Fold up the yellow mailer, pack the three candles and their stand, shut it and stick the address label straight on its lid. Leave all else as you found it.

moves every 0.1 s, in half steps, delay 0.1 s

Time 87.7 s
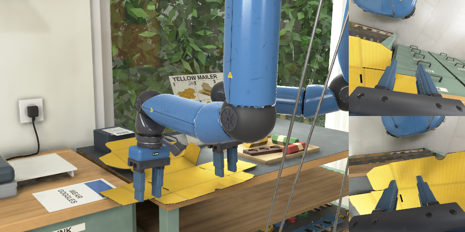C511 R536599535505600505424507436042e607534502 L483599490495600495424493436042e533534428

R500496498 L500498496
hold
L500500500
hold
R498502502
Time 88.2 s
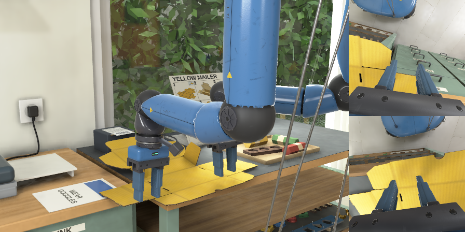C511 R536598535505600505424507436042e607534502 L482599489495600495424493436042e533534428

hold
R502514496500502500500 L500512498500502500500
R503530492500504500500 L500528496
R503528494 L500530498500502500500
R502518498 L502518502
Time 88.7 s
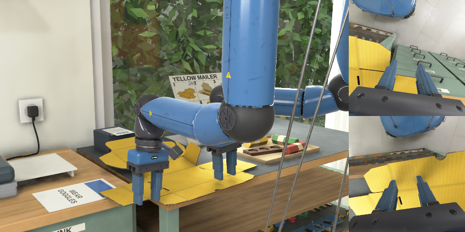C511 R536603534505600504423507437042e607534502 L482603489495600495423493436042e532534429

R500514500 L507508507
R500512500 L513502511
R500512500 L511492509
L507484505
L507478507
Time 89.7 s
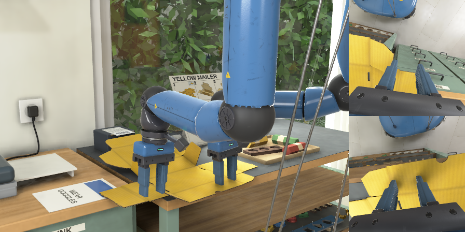C511 R536605534505600504423506437042e607534502 L486595493494600496423493436041e533534428

L534482530505502493500
L538492534505500493500
L542500537503500494500
L545506541
L545518539
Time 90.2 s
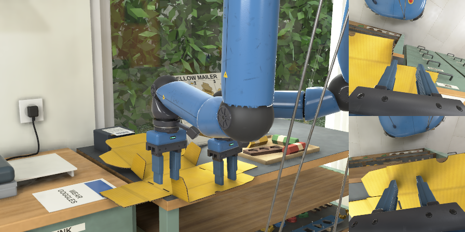C511 R536605534504600504423506437042e607534502 L497591501499600499423499437042e531534430

R500510500 L542530535
R500496500 L533542528
R504480504 L525552523
R540476536 L514546515
R589486575 L507534505
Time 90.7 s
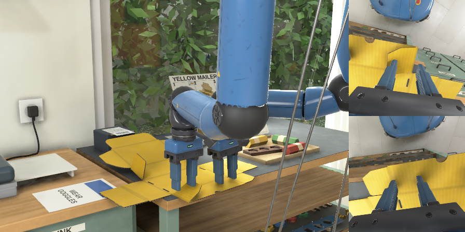C511 R537602535505600504423506437042e610534502 L506602509500600499423499437042e530534434

R617496593 L504520500502500500500
R620504597
R578514568
R527522527 L502518498
R499520506
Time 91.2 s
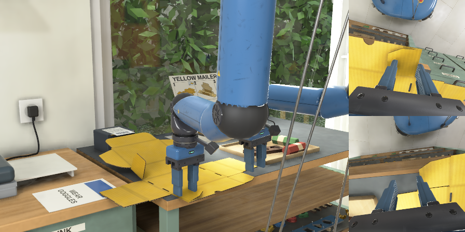C511 R563603555504600504423506437042e616534497 L506603510500600501423501437041e530534434

R494512499
R491506495
R487502491
R487494493
R489486495
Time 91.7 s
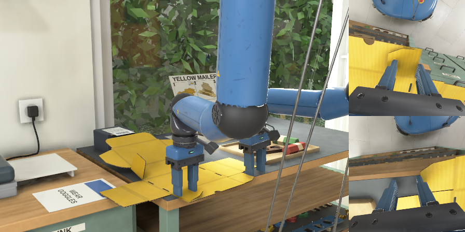C511 R562605554506600505423508437041e616534498 L507603510500600501423501437041e530534434

R489476495
R485470494
R481468490
R478466486496500504500
R472468481495500507500
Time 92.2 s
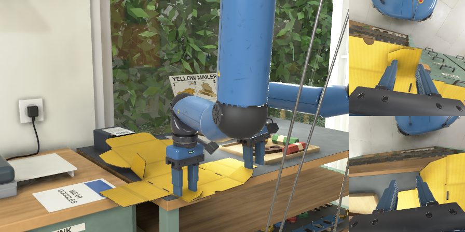C511 R560597552506600505423508437041e616534497 L507603510500600501423501437041e530534434

R467474478495500507500
R461484474495500507500
R456494471495500507500
R454502467494500505500
R452506463
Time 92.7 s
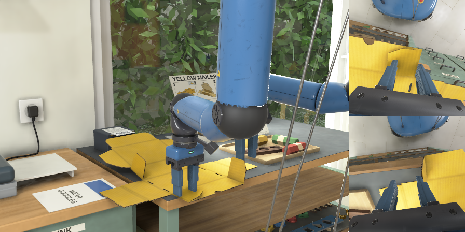C511 R550591545501600501422502437042e615534499 L506603510501600501423501437042e530534434

R454518465498500502500
R456530469
R465542474 L502508498
R472550481 L500494498
R489520493 L495476492
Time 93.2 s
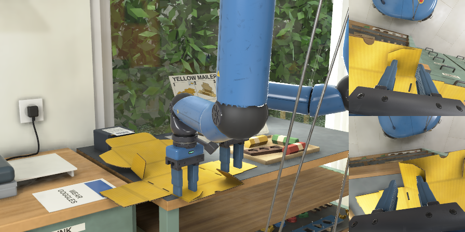C511 R539599536500600500422501437042e610535501 L506603509500600501423501437042e530534434

R509476507 L488458487
R524458515 L480454480
R530460519 L475458475
R527458505509500507500 L491458475509500509500
R518452484522500518500 L514452478520500518500
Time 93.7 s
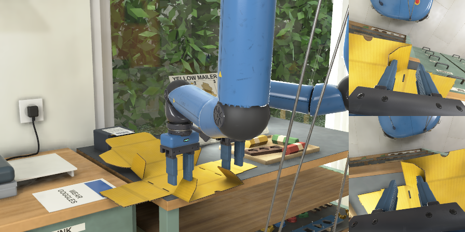C511 R543593539499600501422500437042e616534499 L502592505499600501423500437042e532534428

R515458474533500526500 L522458479531500527500
R517472476542500534500 L520472480542500535500
R513500487549500539500 L511500487547500539500
R502528498549500541500 L500528498549500541500
R486548516544500537500 L488548515546500537500
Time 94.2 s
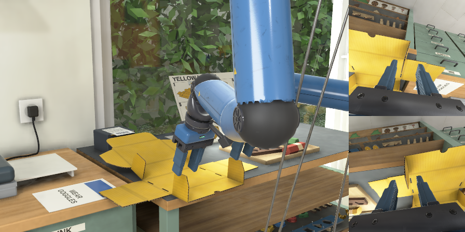C511 R547587534471588537422501437042e643529493 L506587500470589535423499436042e536529399

R473554529540500534500 L477554531542502532500
R478540523525498523500 L481540526527502521500
R491516507 L495518511
R500502500502500502500
R502500498
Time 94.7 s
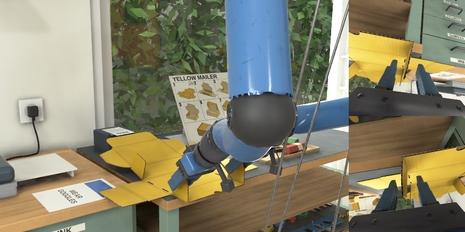C511 R543596538455570555422500437042e645529496 L502596505454570555423500437042e533528397

hold
L500500500
hold
R496504502500500502460 L496504504502500500460
R494510505504502504460 L491510509504502504460
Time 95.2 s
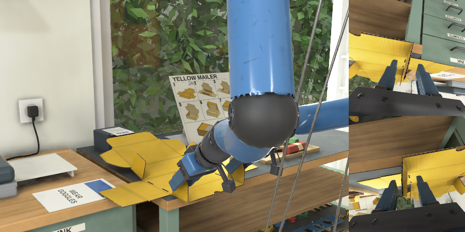C511 R543596538455569556422500437042e645529496 L503596505454570555423499437042e533528397

R492512505506502503460 L489512507505504506460
L494506505
R500502500498500498500 L498502500500500498463
R500502502491500493468 L498500502493500495500
R496500504485502488500 L494500505485500488500
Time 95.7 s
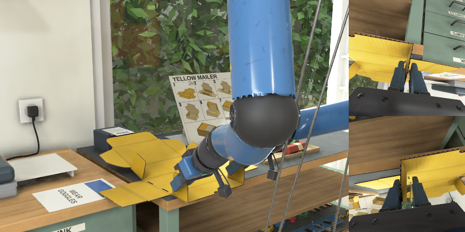C511 R542598539455569557422500438011e643530496 L501598506455568557422500438007e535529399

R493496509473502479500 L491498509471498477500
R491496513465500472500 L491498511462498470500
R490498515460500468500 L491498513460500468500
R489498513460500468500 L489500513460500468500
R489500513460500468500 L489502513460500466500
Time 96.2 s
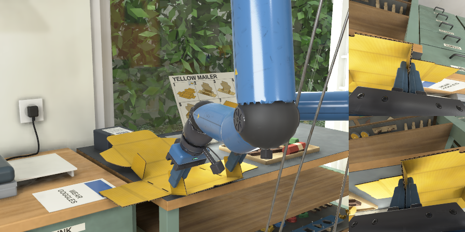C511 R540596541473590533422500438006e627533494 L499596509473590534422500438006e536533416

R487502513460500468500 L489504513458500466500
R487506513460500468500 L489506513458500468500
R488508515462500468500 L487508513460500468500
R488510515464500470500 L488512515462498470500
R489510513471502475500 L489512513469498477500
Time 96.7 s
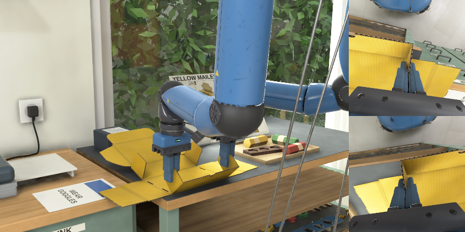C511 R537596545502600496422500437006e601533508 L496596512503600497421500438006e525533444

R493510509487502487500 L493510509485500488500
hold
hold
R495514507502500502507 L494514505502498502507
R489520513 L489520511
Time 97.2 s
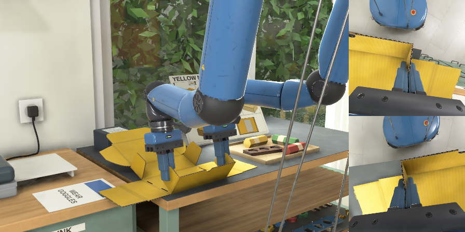C511 R536596546511598486422500438006e596532512 L495596514511598486421500438006e522531451

R484526520 L484526520
R481532524 L481530524500500502507
R483534524504502502507 L482534520500500502507
R490532515 L487532513
R496524504 L496524504
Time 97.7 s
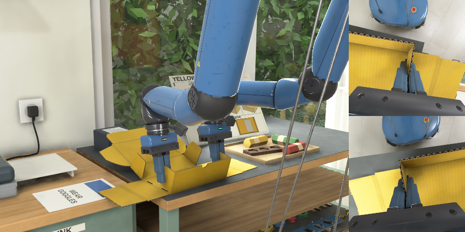C511 R532600552511598486422500438008e591530515 L491600519511598486421500438007e519530456

L502516498
L503512494
hold
hold
hold
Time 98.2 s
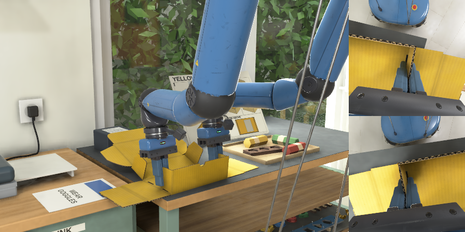C511 R532601551510598486422499438007e591530515 L491602519511599487421500438007e519530456

L502510498498498500531
hold
hold
hold
hold
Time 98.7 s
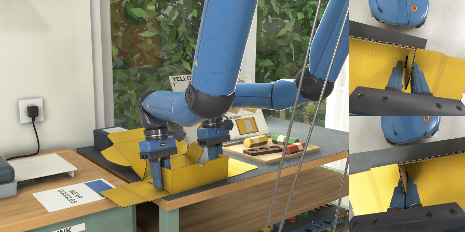C511 R532602552510598486422499438007e591530515 L491603519511598486422500438036e519530457

hold
L496500502504500504500
L489494513527500521500
L481486524549500539500
L477484527557500546500
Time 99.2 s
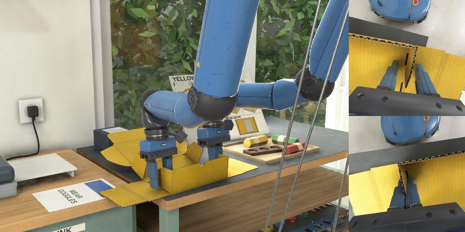C511 R532602552511598486422499438007e591530515 L489602521500600500422500438038e524533447

L475486529560500548500
L473494531560500550500
L477500531556500546500
L488508517535502528500
L497514506
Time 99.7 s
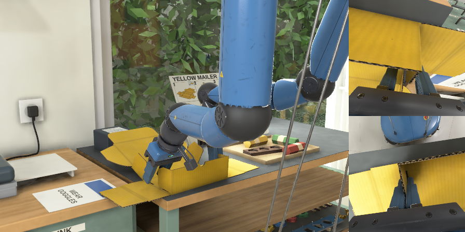C511 R532602551510599486422500438007e591530515 L483600529461579548422499438038e532534427

hold
hold
L500508498
hold
R500506500500500500519
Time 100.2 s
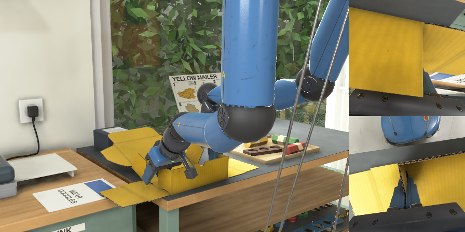C511 R532602551511598486422500438007e591530515 L483601529461577550421500438038e532534427

hold
hold
L500508498
hold
hold
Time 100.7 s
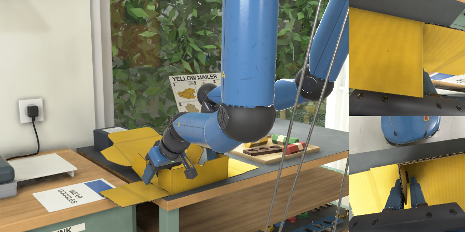C511 R532603551511598486422499438026e591530516 L483601529461577550421500438038e532534428

R498492502
R497458506502500502500
R493422511504500502500
R490408515504500502500
R482412522504500504500
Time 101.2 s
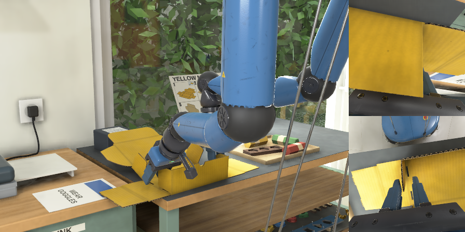C511 R531591553509599488422500438026e591530515 L483601529461577550421500438038e532534428

R467440546507500505500
R452472572509500505500
R443492583509500505500
R439498585509500507500
R441500585509500507500
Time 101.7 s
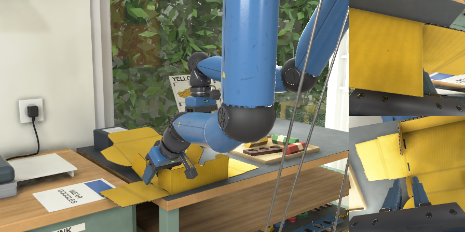C511 R518580572503600495422500438026e579524526 L483601529461577550421500438038e532534428

R446500577509500507500
R467500548507500505500
hold
R500500500502500502500
hold
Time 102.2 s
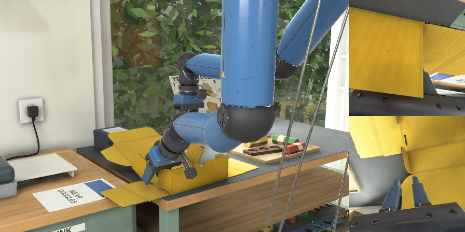C511 R511580583500600500422500438026e573518533 L483601529461577550421500438038e532534428

hold
hold
hold
R498502500
hold
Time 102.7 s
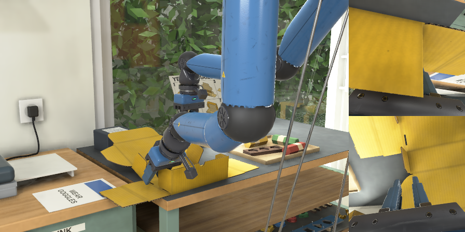C511 R511580582500600500422500438026e573518532 L483601529461577550421500438038e532534428

R500502500
hold
hold
hold
R498500500500500500474
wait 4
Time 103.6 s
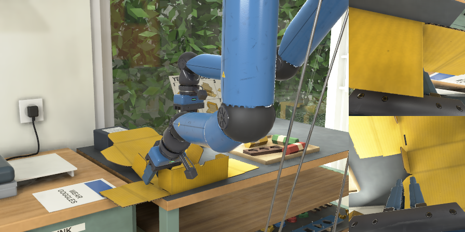C511 R510580582500600500422500438002e573518532 L483601529461577550421500438038e532534428

hold
R502512500
R502536500
R506540495
R509522489
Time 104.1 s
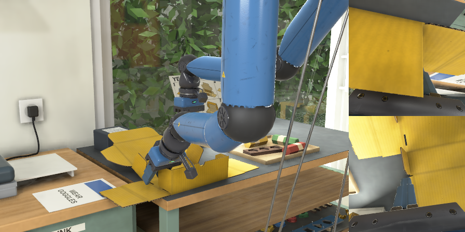C511 R511585582500600500422500438000e573518532 L483601529461577550421500438038e532534428

R516504480
R521494473
R526496467
R530500462
R532506460
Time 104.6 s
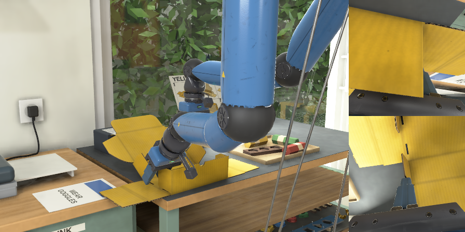C511 R516585575499600500422500438000e581524525 L483601529461577550421500438038e532534428

R532512460
R532516460
R532518460
R526520467
R519524476
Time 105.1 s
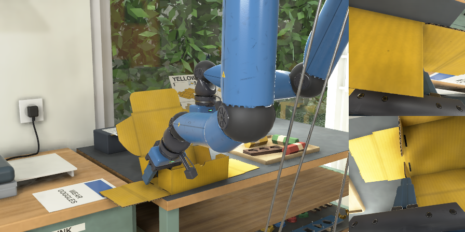C511 R524587565499600501422500438000e590530517 L483601529461577550421500438038e532534428

R513522487
R506518495
hold
hold
L498510502502500502462
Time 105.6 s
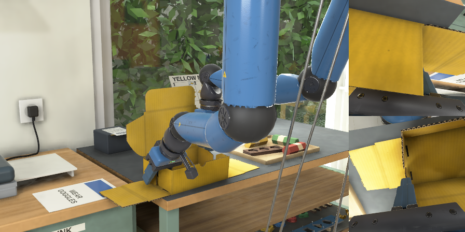C511 R526589562499600501422500438000e592530516 L483601529461577550421500438038e532534428

hold
L498510500
hold
hold
hold
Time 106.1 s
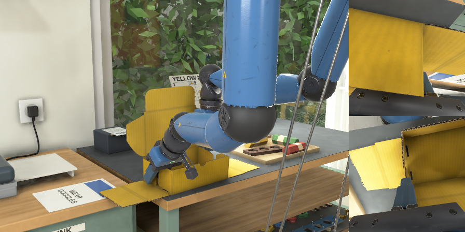C511 R526589562499600500422500438000e592530516 L483601529461577550421500438017e532534427

hold
hold
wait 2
R507496505
R523464509498502498500
R548454519
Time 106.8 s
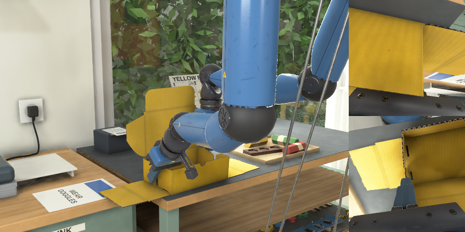C511 R528587563500600500422500438000e593531515 L483601529461577550421500438006e533534427

R576480530500502500500
R591504540
R592514550502500498500
R587518557504500496500
R583522561503500494500
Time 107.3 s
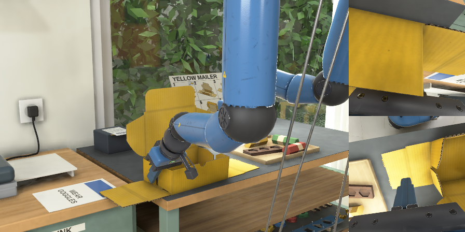C511 R550584573500600501421500439000e603533513 L483601529461577551421500438006e533534427

R566542551
R538574530
R515572512502500498500
R503536506
hold
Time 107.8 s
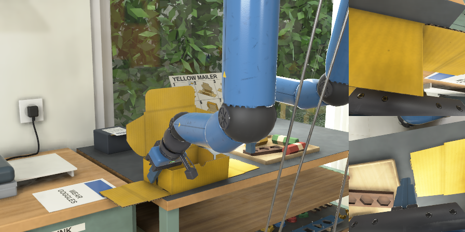C511 R563598581502600501421503439000e604533514 L483601529461577551421500438006e533534427

hold
hold
R500522502
R500542502
R496536500
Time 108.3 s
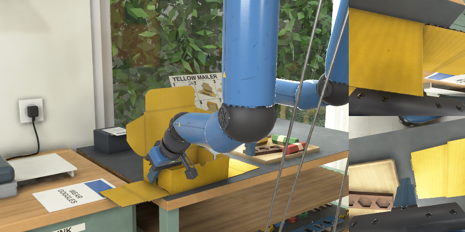C511 R563602581503600502421503439000e604533514 L483601529461577551421500438006e533534427

R494522499
R489510493
R487502491
R491502493
R496500498
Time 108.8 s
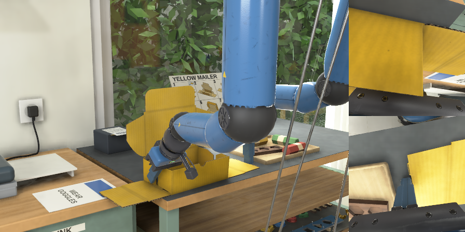C511 R560605580503600502421503439000e604533514 L483601529461577551421500438006e533534427

R496494500495500507500
R496484498489500511500
R494474499491500511500
R491468495493500509500 L498510500500498502500
R487464491
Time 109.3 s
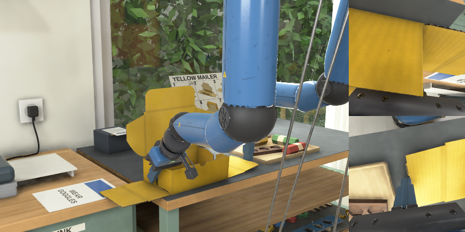C511 R560601580496600497421495439000e604533514 L483601529461577551421500439006e533534427

R482460486
R471458479502500498500
R469462477504500496500
R494482497503498494500
R522510520503498494500
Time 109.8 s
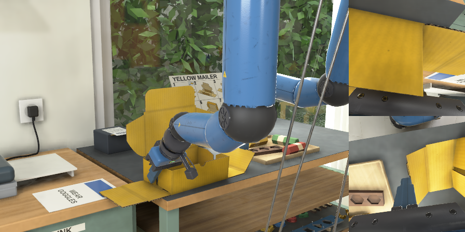C511 R555590576498600499421497439000e604533513 L483601529461577551421500438006e533534427

R533536528
R529552525
R516560514498502504500
R502558502495500509500
R489532493481500524500
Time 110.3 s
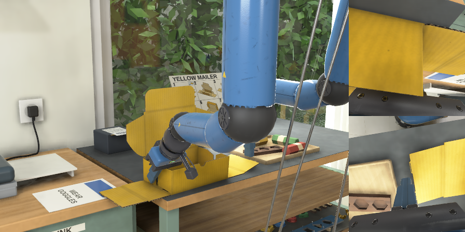C511 R561603581498600498421497439000e604533515 L483601529461577550421500438006e533534427

R483504488466500542500
R480492486461500551500
R481486488461500551500
R478480486467500546500
R476474483474502537500
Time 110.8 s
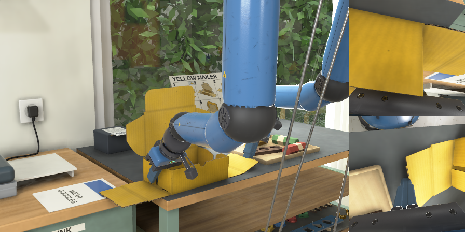C511 R558603578463588471430453446000e606531522 L483601529461577551421500439006e533534427

R474476481481504528500
R476478481486502522500
R480474482
R482468486498502502500
R483464488500502502500
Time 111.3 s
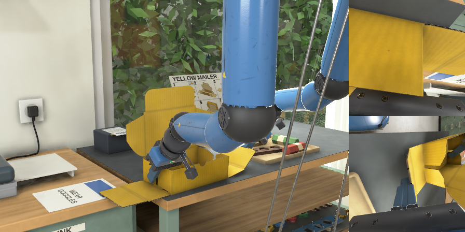C511 R551595573442571459444429456000e607531523 L483601529461577550421500438006e533534427

R480466486500502502500
R485480492
R494492499
R498498502500500502500 L498510500
hold
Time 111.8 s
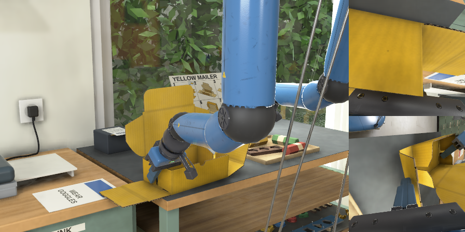C511 R548589571441571461444429457000e607532519 L483601529461577551421501439006e533534427

R498498500500500500540
R489488491502502500540
R476476483504504500540
R467474474506504497540
R460478470506502495540
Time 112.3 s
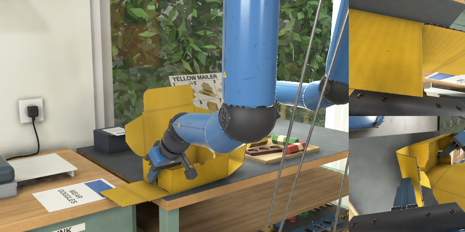C511 R545586568441572464443431456000e608533514 L483600529461576552421501439006e533534427

R448484470506504497540
R441492472508506501540
R439500475508506503540
R441506476508508503527
R451516479506508503500
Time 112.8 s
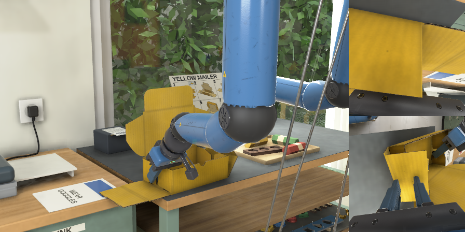C511 R531583560440575472440435453045e608534509 L483600529459576551422500438006e533534427

R464524486508506499500
R477540491522506481500
R483548496538506465500
R494540505550506458500
R503540506552504458500
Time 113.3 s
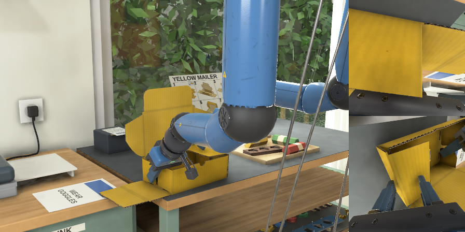C511 R523591557453588494428458444051e608534505 L483600529459576550422500437006e533534427

R509540507542502461500
R515538510528500467500
R513538509513500474500
R509538505500500482500
R504524502497500490500
